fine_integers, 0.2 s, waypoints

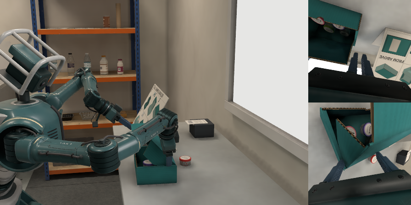R 560 -78 912, 9 54 -83, -4 84 54, 90. L 438 147 964, 78 -3 -63, 3 100 -2, 12. Base. Camera 315 -1360 1414, 15 96 -22, 99 -16 -1
56012,-7766,91187,-158,29157,8646,9002,43772,14704,96387,239,22508,-334,1182,0,0,0

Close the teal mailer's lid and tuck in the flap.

55852,-7517,90313,-438,29200,8794,8927,43713,14865,100825,481,24115,-859,9,12,14,-1
